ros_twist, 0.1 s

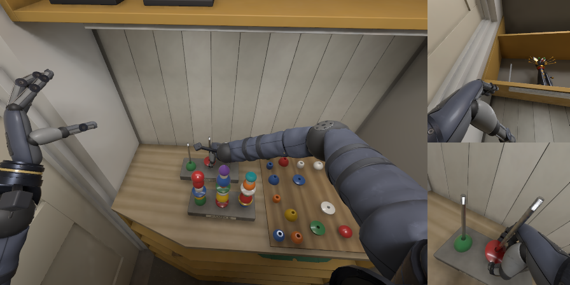R 646 -137 94, 8 27 -96, 95 -30 0, 31, tips 15 14 124, 15 77 125, 6 45 63, -10 42 56, -22 42 51. L 517 182 554, 72 -69 -3, -41 -39 -82, 96, tips 15 12 123, 21 -106 124, 4 -106 125, -13 -107 122, -28 -104 102. Camera 127 -20 787, 66 -17 -73, -25 -97 0

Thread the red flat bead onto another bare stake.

right_twist: {linear: {x: 0.000, y: 0.003, z: -0.119}, angular: {x: 0.00, y: 0.00, z: 0.00}}
right_gripper: {position: 0.016}
right_thumb: {thumb_x: 0.000, thumb_y: 0.000, thumb_z: 0.000}
right_index: {index_x: 0.000, index_y: 0.000, index_z: 0.000}
right_middle: {middle_x: 0.000, middle_y: 0.000, middle_z: 0.000}
right_ring: {ring_x: 0.000, ring_y: 0.000, ring_z: 0.000}
right_little: {little_x: 0.000, little_y: 0.000, little_z: 0.000}
left_twist: {linear: {x: 0.000, y: 0.000, z: 0.000}, angular: {x: 0.00, y: 0.00, z: 0.00}}
left_gripper: {position: 0.096}
left_thumb: {thumb_x: 0.000, thumb_y: 0.000, thumb_z: 0.000}
left_index: {index_x: 0.000, index_y: 0.000, index_z: 0.000}
left_middle: {middle_x: 0.000, middle_y: 0.000, middle_z: 0.000}
left_ring: {ring_x: 0.000, ring_y: 0.000, ring_z: 0.000}
left_little: {little_x: 0.000, little_y: 0.000, little_z: 0.000}
